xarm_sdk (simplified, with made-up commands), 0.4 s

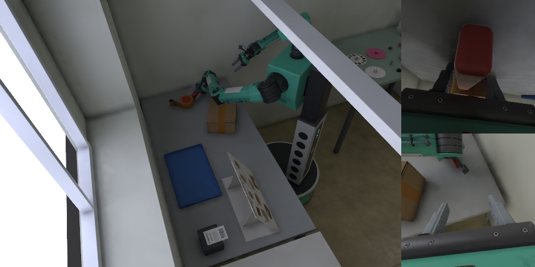R 585 -128 188, 50 55 -67, 74 -67 -1, 70. L 753 172 21, 28 65 -71, -92 39 0, 50. Base. Camera -541 1438 1635, 47 -46 -75, -76 -64 -8
right.set_servo_cartesian([585.5, -128.2, 188.3, -179.3, -48.2, 47.1])
right.set_gripper_position(543)
left.set_servo_cartesian([753.2, 172.2, 20.5, -180.0, 45.0, -113.1])
left.set_gripper_position(386)
base.move(0.0, 0.0, 0.0)

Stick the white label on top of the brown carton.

right.set_servo_cartesian([585.4, -128.4, 188.5, -179.4, -48.2, 47.2])
left.set_servo_cartesian([785.5, 212.7, 133.7, -179.8, 45.0, -113.0])
left.set_gripper_position(518)
base.move(0.1, 0.0, 0.0)
